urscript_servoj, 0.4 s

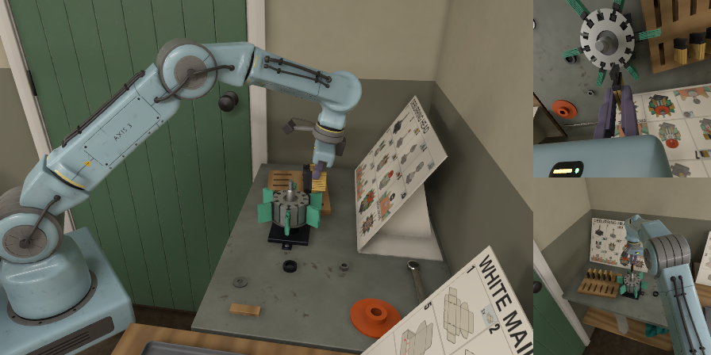R joints 13 47 -5 65 -19 95 -3, 646 -145 174, -14 15 -98, 71 71 1, 8. Torso joints 480. Camera 63 -749 606, 52 71 -47, 81 -59 -1
servoj([0.2354, 0.8135, -0.0814, 1.1277, -0.3358, 1.6591, -0.0566])
rq_move(226)
set_torso([0.480])

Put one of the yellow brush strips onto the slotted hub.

servoj([0.2462, 0.8177, -0.0843, 1.1777, -0.3119, 1.6000, -0.0443])
rq_move(255)
